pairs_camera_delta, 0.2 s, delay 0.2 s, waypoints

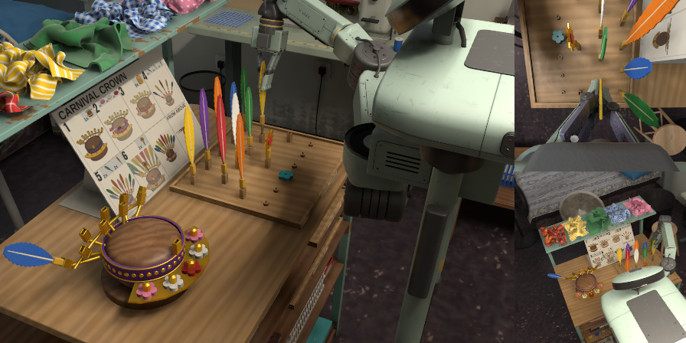R 18 -240 1591, -12 93 35, -90 -25 35, 1. Base. Camera 874, 1 -83 -56

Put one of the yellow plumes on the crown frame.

position x=-3 y=-1 z=-61 grip=-1 | base forward=+0 left=+0 turn_left=+0.0
